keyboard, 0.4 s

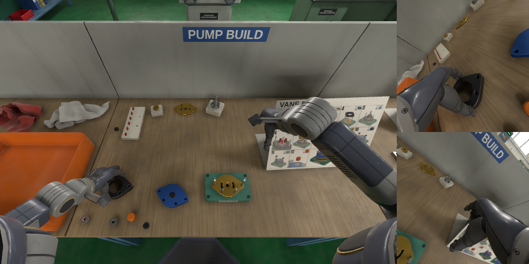R 220 482 355, 0 100 0, 2 0 100, 65, tips 15 -8 124, 15 101 125, 6 43 74, -10 40 66, -21 39 60. L -323 675 242, 1 100 0, -21 0 -98, 83, tips 15 2 126, 24 -96 126, 6 -96 125, -10 -42 56, -22 -41 51. Base. Head 0 53. Camera 705, 0 80 60, 100 0 0

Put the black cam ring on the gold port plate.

R> x1 L> r17 x15
